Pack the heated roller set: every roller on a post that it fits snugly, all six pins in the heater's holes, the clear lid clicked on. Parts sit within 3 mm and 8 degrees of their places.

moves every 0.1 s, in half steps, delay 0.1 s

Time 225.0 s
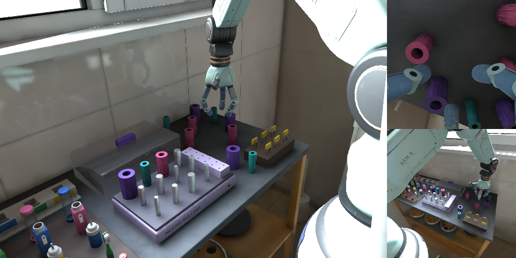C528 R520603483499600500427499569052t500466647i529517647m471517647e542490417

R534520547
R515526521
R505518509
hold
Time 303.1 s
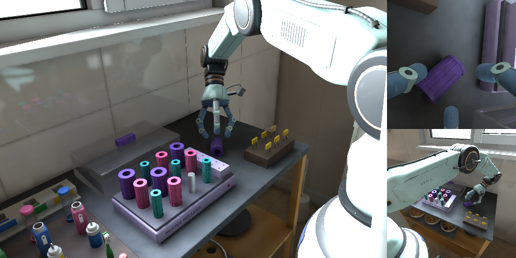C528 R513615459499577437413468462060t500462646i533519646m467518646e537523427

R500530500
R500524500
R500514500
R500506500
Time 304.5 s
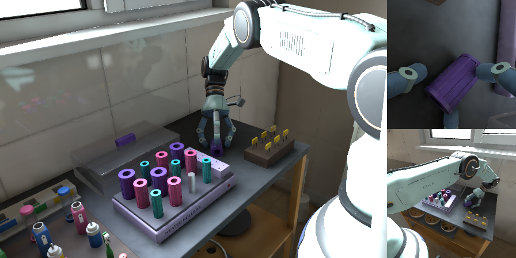C528 R513622459499577437413468462060t500462646i533519646m467518646e537529428

R500502500
hold
hold
Rt500511500i491494500m510495500
hold
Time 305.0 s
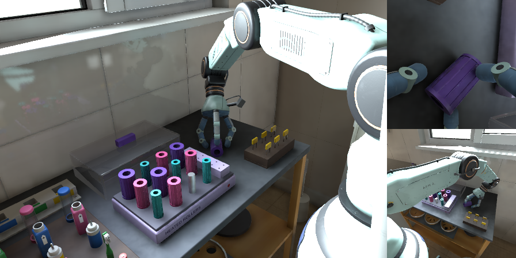C528 R513622459499577437413468462059t500462646i532519646m467518646e537529428

Rt500511500i490494500m510495500
Rt500499500i497498499m502499499
R500502500t500499499i495497498m503498498
Ri495497497
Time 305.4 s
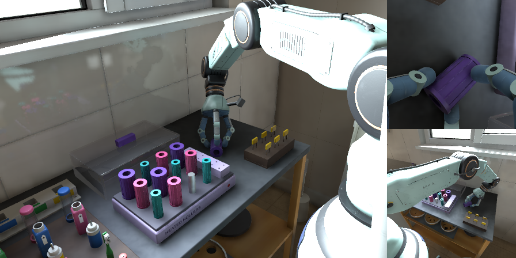C528 R513622459499577437413468462045t500471647i528516647m474515647e537529428

hold
hold
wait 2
R500500500503502495500
R500498500505506488500
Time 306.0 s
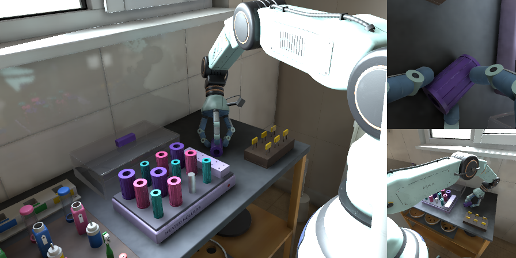C528 R513622459499577437413468463044t500470646i527515645m475514646e537528428

R500496500509512480500
R499494498511516475500
R499494498514516473500t500504499i494497499m505497498
R499492498515518472500
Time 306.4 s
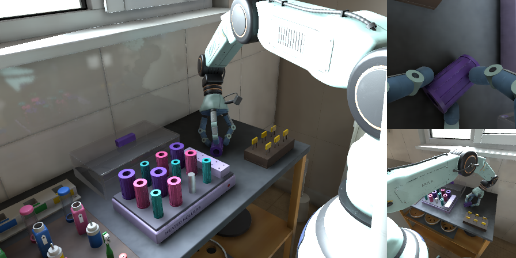C528 R513621459506581442406485470043t500470646i526515645m476514646e534523426

R499492498515520472500m504497499
R500492500515518472500
R500494500517518473500t500504499
R499494498517520473500
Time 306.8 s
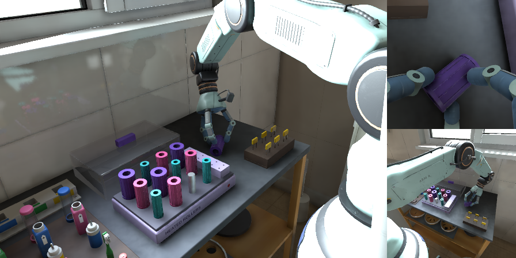C528 R513619459516585450402508483040t500471646i524513645m476514646e531517424

R499492498517520473500i496498499m505496498
R500492500518518475500
R502494499519520476500t500506498i495498499m506494497
R499492498519520476500t500507498i495497499m507493497
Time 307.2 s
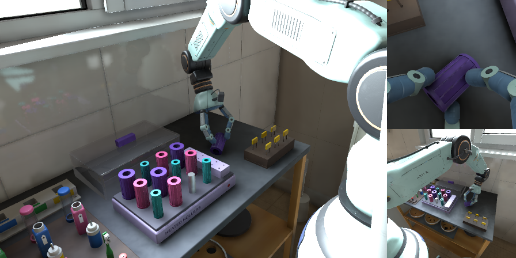C528 R514618459525587458404528500039t500471646i522513645m477514646e528512421

R499492498519520476500t500508498i494497499m508492497
R499494498521518478500t500509498i495497499m509491496
R499492498522518476500t500510497i495497498m510490495
R500492497522520476500t500511497i494497498m511489495
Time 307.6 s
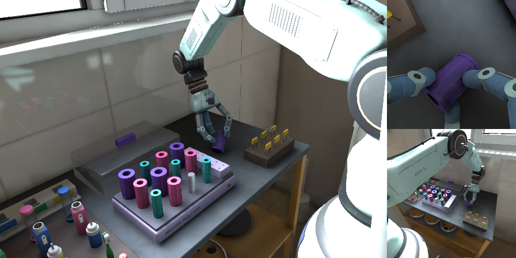C528 R514616459535588467412542520035t500472646i519511644m478514646e524509418

R499494498522520479500t500512496i495497498m512487494
R499494498523520481500m513486493
R499492498525520480500t500513495m514484492
R499492498523520481500t500511496i501501501m510485494
